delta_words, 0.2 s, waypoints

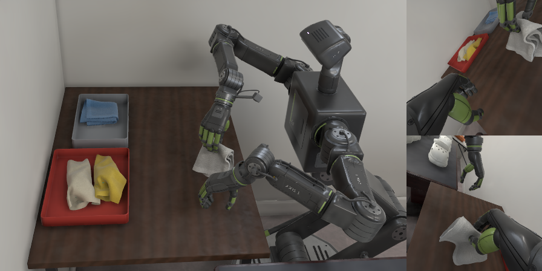R 100 979 1383, -3 100 -3, -41 -4 -91, 5, tips 15 41 122, 19 61 125, 4 62 125, -13 57 122, -28 57 109. L 103 1005 1139, 0 100 1, 92 0 -39, 39, tips 15 -20 125, 21 -74 125, 4 -74 125, -13 -75 122, -28 -77 109. Base. Camera 1935, 3 56 83, 100 -6 0

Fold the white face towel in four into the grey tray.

R left 19 up 6 away 20 tipnear 1 cw 3 tipleft 1 close 5t505527486i501481493m500491497r500499500l500501500 L right 0 open 1t500500500i500500500m500501500r500500500l500500500 B500500500
